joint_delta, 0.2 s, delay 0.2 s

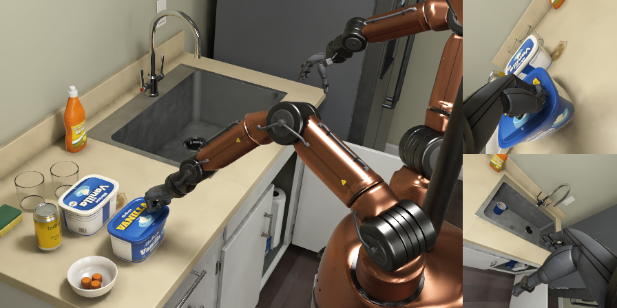R joints -37 -8 -58 120 -55 27 38, 396 -405 347, 0 -1 -100, 90 -43 0, 81, tips 13 -10 103, 18 89 104, 3 90 105, -11 90 102. L joints -34 77 -41 77 15 5 19, 640 48 82, 1 0 -100, -99 -15 -1, 0, tips 29 -57 82, 17 -35 53, 5 -34 54, -8 -31 50. Torso joints 289. Camera -24 1171 1138, 32 -77 -55, -90 -43 7

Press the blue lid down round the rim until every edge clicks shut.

R501496504501496503503500 L497482497507495518494500t500504505i500500500m500500500r500501501
